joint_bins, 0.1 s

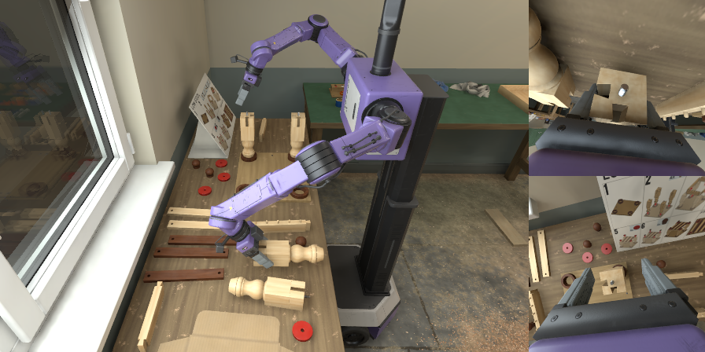R joints 131 55 55 114 67 79 35, 545 -231 305, 43 0 -90, -1 -100 -1, 84. L joints 98 43 35 70 -21 -103 -138, 418 402 45, -63 1 -77, 0 -100 -1, 62. Torso joints 824. Base. Camera 411 1128 897, 2 -80 -60, -100 -2 0

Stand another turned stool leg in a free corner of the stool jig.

128 128 128 127 128 128 128 229 142 127 121 142 132 129 152 115 128 128 128 128
